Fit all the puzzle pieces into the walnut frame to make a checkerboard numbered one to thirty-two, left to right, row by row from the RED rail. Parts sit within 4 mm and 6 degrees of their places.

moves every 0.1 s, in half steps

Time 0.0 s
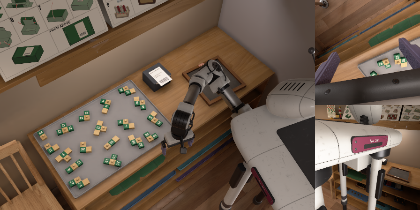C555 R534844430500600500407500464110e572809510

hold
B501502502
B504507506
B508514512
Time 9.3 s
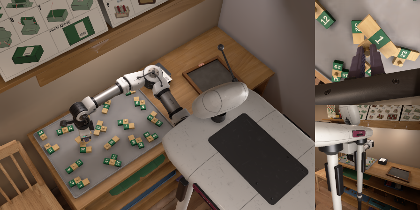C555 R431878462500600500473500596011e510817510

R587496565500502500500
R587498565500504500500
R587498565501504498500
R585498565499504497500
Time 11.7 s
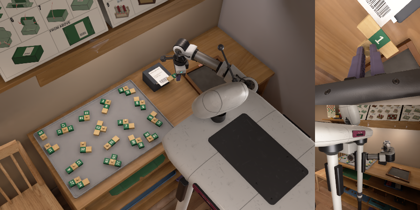C555 R540868548500600499488501599011e616824497

R585516565502504501500
R585522565501504498500
R580528562501504498500
R573532557
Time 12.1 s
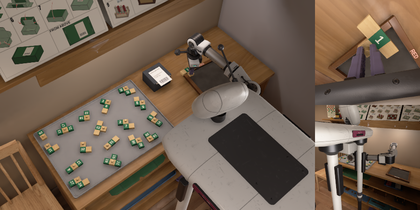C555 R561873564500600499491501600011e619827495

R560534547502504501500
R545534538
R529536524
R514534513
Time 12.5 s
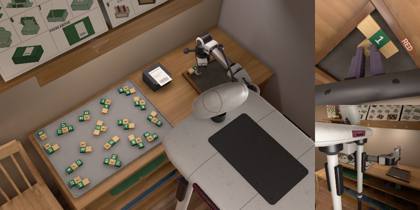C555 R571881572499600500493500600011e619832495

R506520505
hold
hold
hold
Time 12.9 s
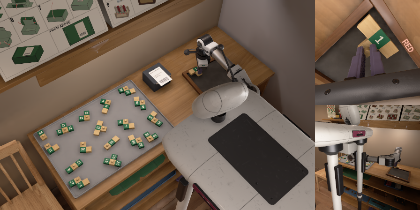C555 R572883573500600500493500600011e619833495

R497504507500502500500
R492508512500504500500
R493514510500504500500
R498516505
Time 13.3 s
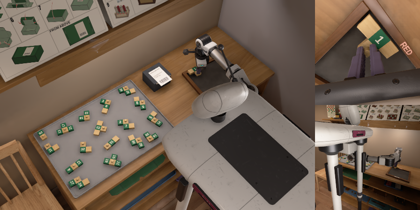C555 R571885575500600500495500600011e618834497

R500518500
R500518500e503518497
R499516502
R495516502
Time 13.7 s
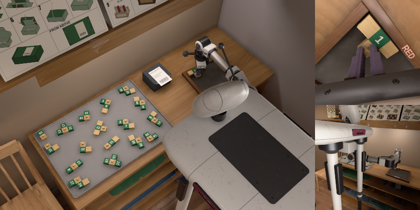C555 R571889575500600500496500600011e618836497

R495518502
R496514500
R498508499
R500502500
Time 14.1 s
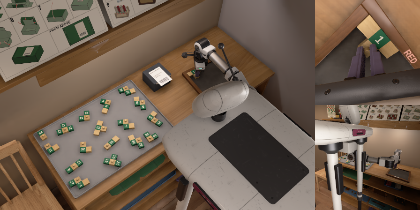C555 R570892575500600500495500600011e618838497

hold
hold
hold
hold
R502500501
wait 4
R500500500500500500520
hold
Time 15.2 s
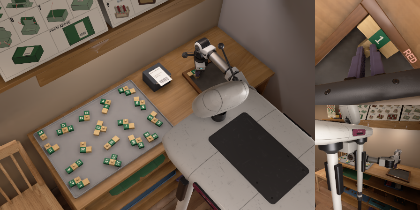C555 R570892575500600500496500600011e618838497

hold
hold
hold
hold
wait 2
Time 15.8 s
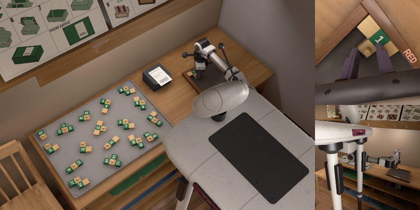C555 R570892575500600500496500600031e618838497

R498484499
R495466496
R484458486
R472460474500498500500
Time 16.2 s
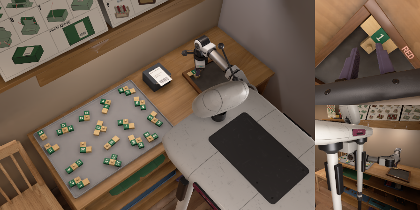C555 R569886574500600500496500600031e618835497

R453462457500496500500
R438464444500496500500
R427464434500496500500
R422468430498496499500
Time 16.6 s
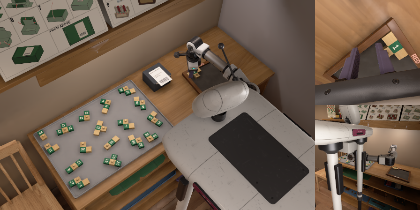C555 R556878563500600501493499600031e619831496

R419474426497496501500
R419478426499496502500
R419486426500496500500
R419494426498496499500
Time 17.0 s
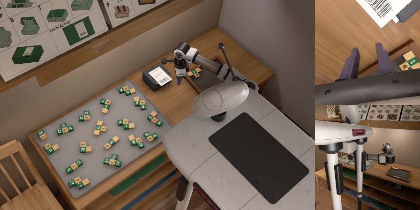C555 R539873546500600501490499599031e616827498

R419500426497496501500e473500525
R419504426499496502500e467502529
R419508426500496500500e461498533
R419510426500496500500
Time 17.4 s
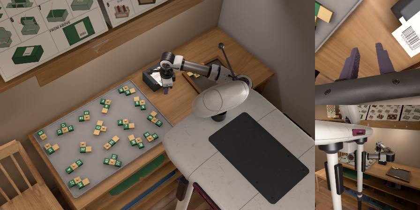C555 R521874530500600501487499599031e609826504

R420514429497496501500
R420514429497494501500
R419514426
R419514426500496500500
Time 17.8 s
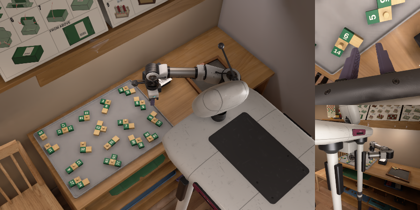C555 R506876516500600500484500599031e595825513

R421512427500496500500
R421512427500496500500
R418510428500496500500
R418508428499496502500
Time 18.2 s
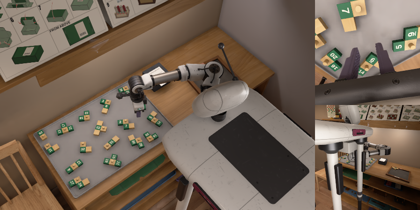C555 R487879498501600500480500598031e575822520

R421508427499496502500e393504518
R421506427500496500500e391502513
R418504428499496502500
R418504428499496502500
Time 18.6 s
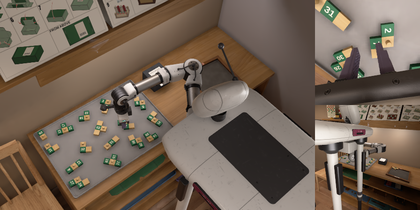C555 R469881482500600500478500597031e551822523

R421502427500496500500
R421502427500496500500
R419500426499496502500
R419502426499494502500
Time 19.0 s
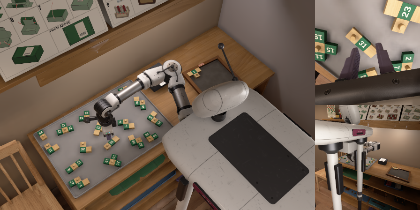C555 R452881465500600500475500597031e526821518

R420502429
R418502428500496500500
R419502426500496500500
R421504427499496502500
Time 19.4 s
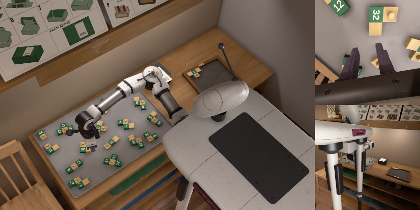C555 R434882449501600500471501596031e504821508

R425506433501496503500
R431508438501496503500
R444510449499496502500
R456512461
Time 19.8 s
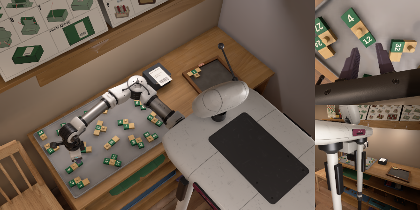C555 R420883435500600500469500595031e489822495

R471514476500498500500
R483516488
R494510495
hold
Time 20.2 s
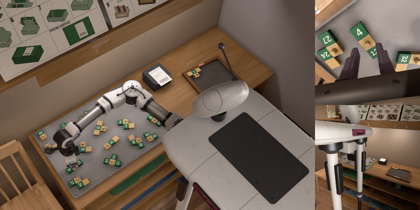C555 R416886432501600500468500595031e485824491

R500500500
hold
R500502500
R500512500
R500524500
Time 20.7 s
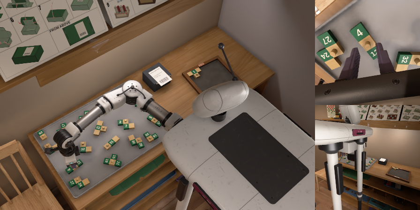C555 R415886432500600500468500595031e485824491

R500528500
R500526500
R500516500
hold
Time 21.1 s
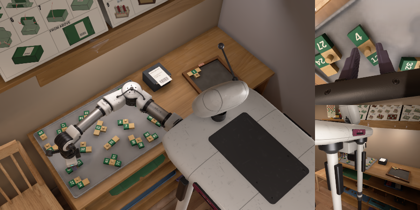C555 R415892432500600500468500595031e484827491

hold
R500498500500500500469
hold
R500500500
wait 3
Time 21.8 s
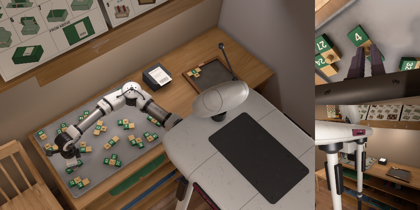C555 R415892432500600500468500595011e484827491

hold
hold
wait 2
R500482500e505498504
R500464500
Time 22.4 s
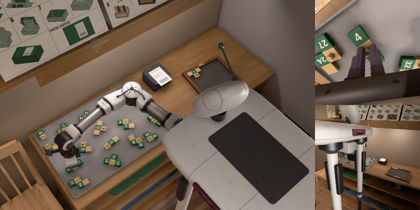C555 R415889432500600500468500595011e484827491

R503458503
R508460506500502500500
R522466519500508500500
R540472533500512500500
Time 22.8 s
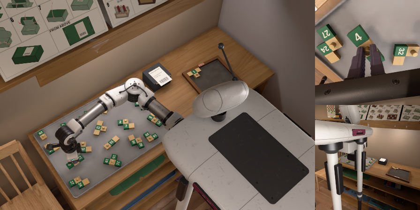C555 R419882434500600500472500596011e487823493

R557476550500518500500
R571482561500520500500
R582488567501522498500
R588492572501522498500
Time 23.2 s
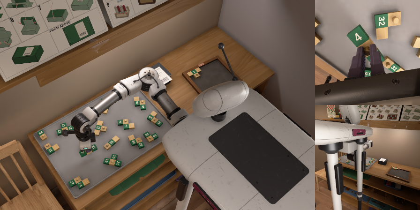C555 R432878446499600500484500599011e502819506

R589494575499522497500
R589496575498522499500e606500552
R589498575500522500500e611502546
R589500575501522498500e612498535
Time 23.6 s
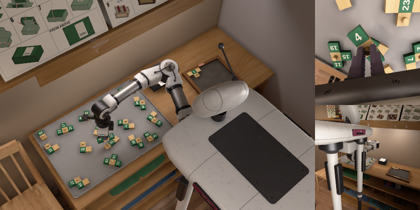C555 R454877465499600500503500600011e525818517

R589498575501522498500e617500528
R589498575501524498500
R589498575499524497500
R589498575498522499500
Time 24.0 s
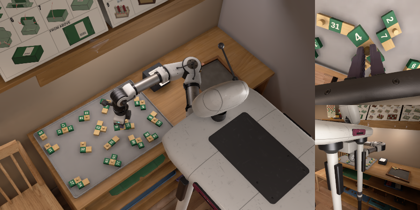C555 R473877481500600499521501598011e552818522

R587496574500522500500
R588494572501522498500
R588492572501522498500
R587490574500522500500
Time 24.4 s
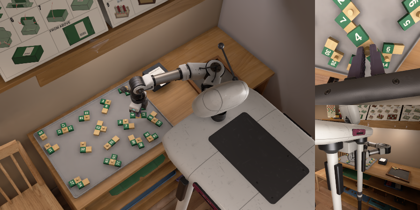C555 R492875498499600500537500593011e578819519

R587488574500522500500e605512462
R589488575501522498500e596512458
R587488574501522498500
R587486574501522498500
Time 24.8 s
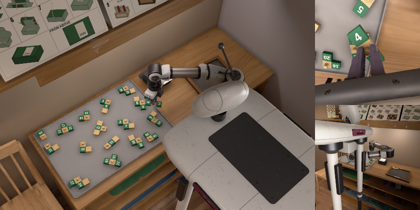C555 R511873514500600500552501586011e600821509

R587484574500522500500
R587484574500522500500
R587488574501522498500
R587490574501522498500
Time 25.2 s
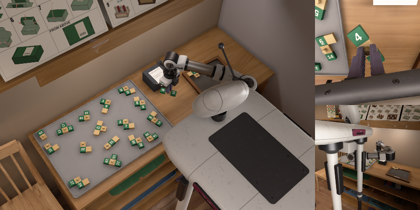C555 R530870531500600500565501576011e614822499

R589494575501522498500
R589500575500522500500
R587506574502522501500
R587510574503522499500e520514480
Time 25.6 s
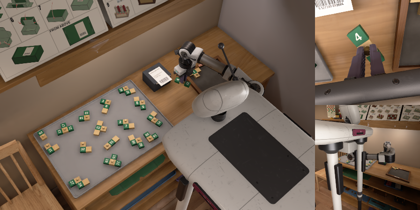C555 R549870547499600500577501564011e621823492

R587512574501522498500e511516490
R588514577501522498500
R586518576501522498500
R587518574502522501500
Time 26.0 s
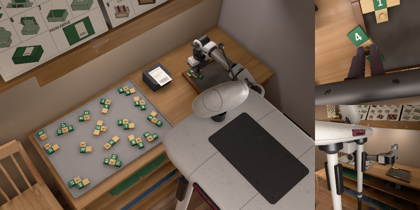C555 R569873564500600499587501550011e622826491

R587518574502522501500
R586518576501522498500
R586518578501522498500
R586518576503522499500
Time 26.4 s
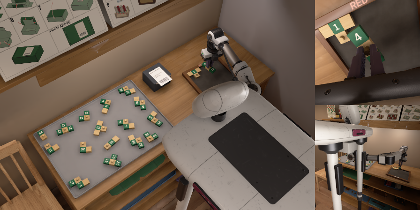C555 R588877580499600499594501535011e620828494

R582518572503522499500
R573516566501522498500
R559516555501520498500
R545516542503516499500
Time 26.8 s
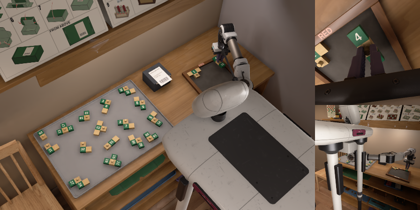C555 R602880592499600499598501521011e612830502

R529514528503510499500
R514512517501506498500
R505508509
hold
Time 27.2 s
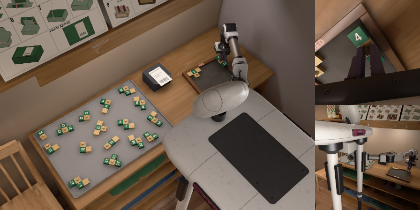C555 R606883596500600500599500516011e608831505

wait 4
R497498501
hold
hold
hold
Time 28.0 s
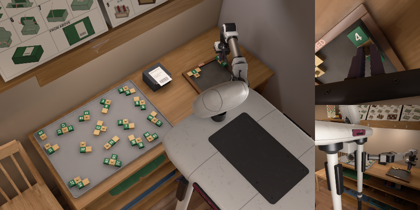C555 R606883596500600500599500516011e608831506

R497514501
R496526505
R497526503
R497520501
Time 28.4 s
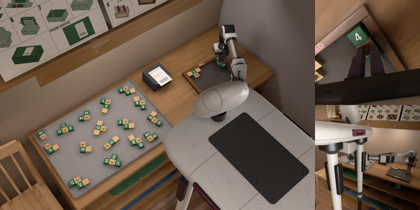C555 R605887597500600500599500516011e607833506

R501516503
R502516505
R502516505
R502514505
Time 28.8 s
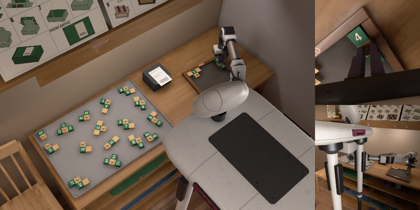C555 R605891598500600500599500516011e607835507

R501508503
R499504502
R499502502502500501500
hold
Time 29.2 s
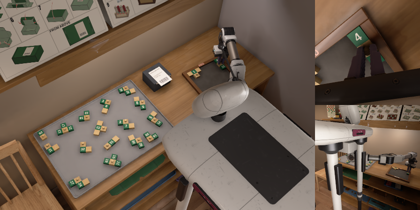C555 R606892598500600500599500516011e606835507

hold
R499502502500500500520
hold
hold
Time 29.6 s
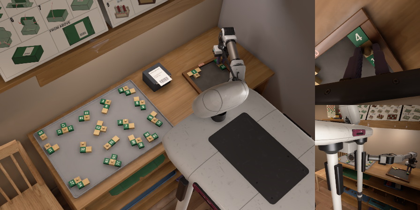C555 R606892598500600500599500516028e606835507

hold
hold
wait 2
R498484499
R495468498
